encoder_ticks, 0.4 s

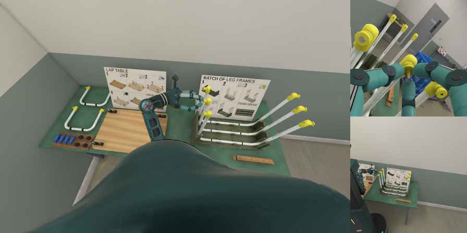R joints -9 13 118 -79 -85 130, 395 -189 348, -33 -94 3, -93 33 17, 16, tips 0 -16 152, 14 8 152, -14 8 152. Torso joints 601. Base. Camera 95 -13 779, 48 -10 -87, -20 -98 0
1944,2190,3387,1147,1083,3527,16,0,-16,152,14,8,152,-14,8,152,601,0,0,2048

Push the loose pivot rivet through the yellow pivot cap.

1918,2203,3368,1129,1064,3538,16,0,-17,152,14,8,152,-14,8,152,601,0,0,2048
